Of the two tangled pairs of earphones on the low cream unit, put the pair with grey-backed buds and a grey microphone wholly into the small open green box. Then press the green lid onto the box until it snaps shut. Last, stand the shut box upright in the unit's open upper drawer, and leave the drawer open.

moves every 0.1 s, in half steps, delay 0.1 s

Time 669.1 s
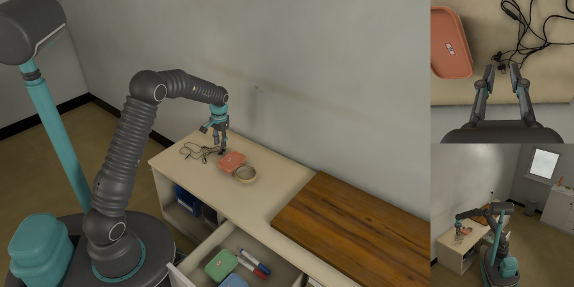C538 R498708517500600500430500572027e449604447

R502494494503572492500
R500494493505574486500
R499496492506574479500
R498496493504572475500
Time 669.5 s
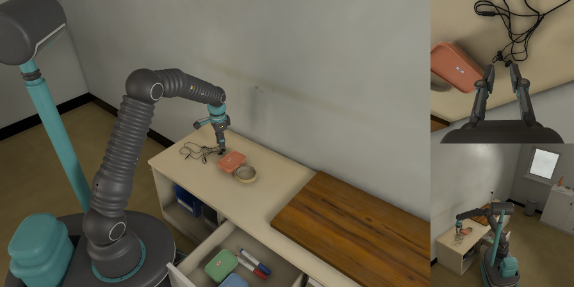C538 R499707515508600502477500597027e447602445

R496498495501572473500
R498498496496572472500
R496502495492574474500
R498502496489574474500
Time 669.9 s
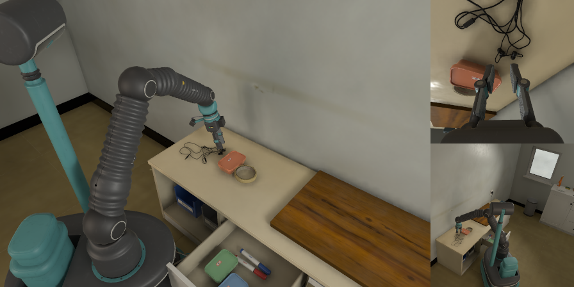C538 R498706514526596492528501596027e442600446

R497502498488574476500
R497504500484572478500
R498506499480572480500
R498508499478574483500
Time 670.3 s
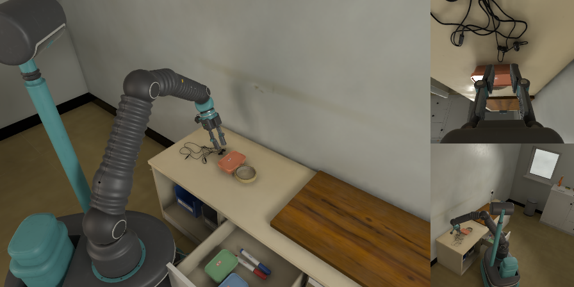C538 R497707514531589467573500568027e442607456

R498508499480568487500
R500512500486544492500
R500514500
R500510500
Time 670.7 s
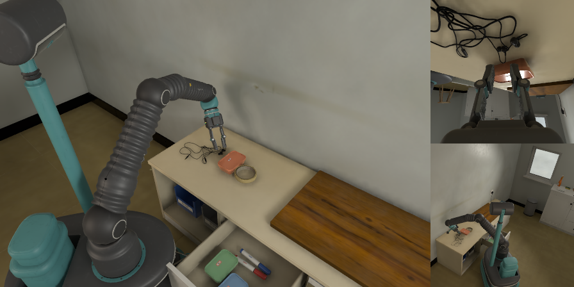C538 R497709514520582446594500535027e447619466

hold
hold
hold
R500510500
R500520500
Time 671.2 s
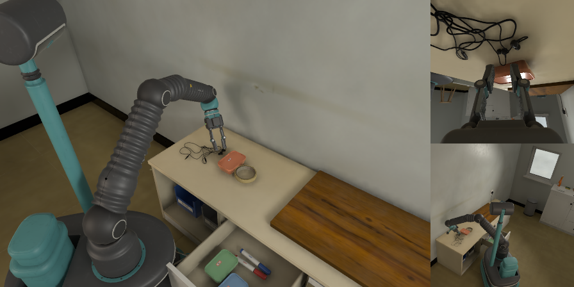C538 R497710514520582446594500535027e447620467

R500524500
R500522500
R500520500
R500516500
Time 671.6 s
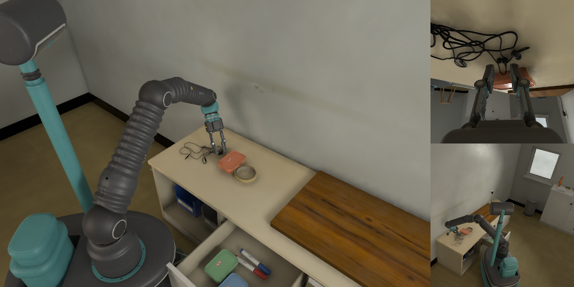C538 R497715514520582446594500535027e448622468

R500510500
R500506500
hold
hold
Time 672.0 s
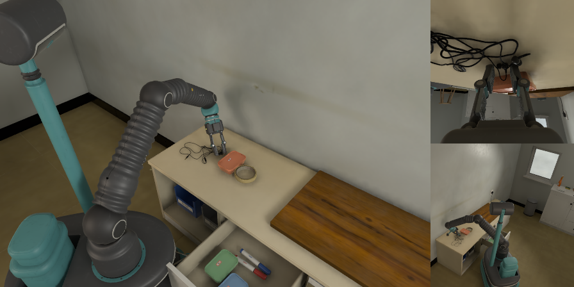C538 R497717514520582446594500535027e448623469

R498500499500500500473
hold
hold
hold
hold
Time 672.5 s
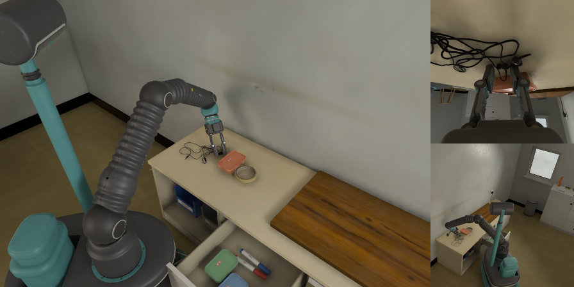C538 R497717514520582446594500535027e448623469

hold
hold
hold
hold
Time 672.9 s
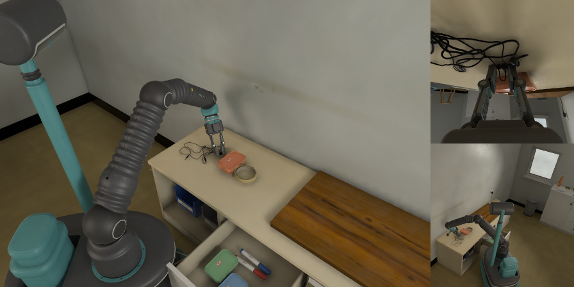C538 R497717514520582446594500535018e448623469

hold
R501498498511492506500
R501496496521484509500
R499494494524482511500
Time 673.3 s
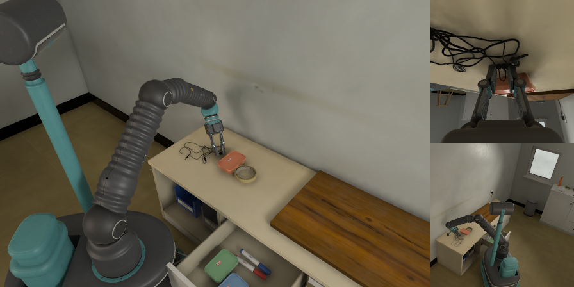C538 R497717514520585451592500538018e448621468

R499496494524482511500
R501496496525482514500
R501496496525480514500
R501498496525472517500
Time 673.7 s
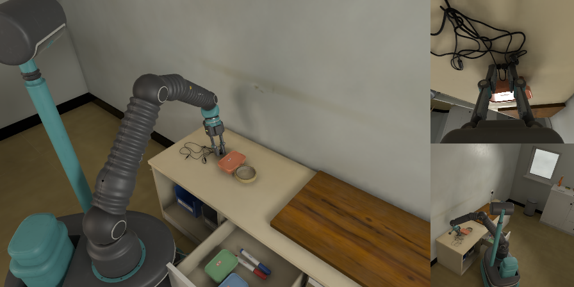C538 R497717513518594469586500551018e447612460

R501498496524464518500
R501498496524462521500
R501500496524462521500
R502500497522460524500
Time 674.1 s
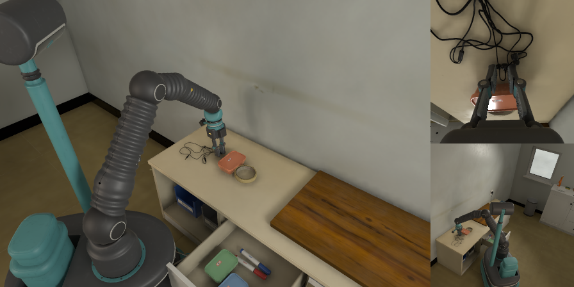C538 R497716512510599490571500571018e448606451

R501500498519458525500
R503500500513446520500
R502502501506434512500
R499502502502430507500
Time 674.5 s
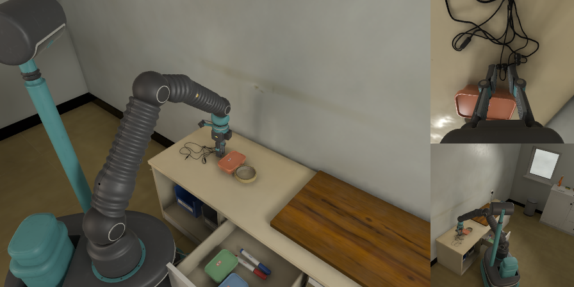C538 R498717511496600502542500591018e451604447

R499500502501428506500
R499500502500428507500
R500500503500428507500
R498500503500428507500
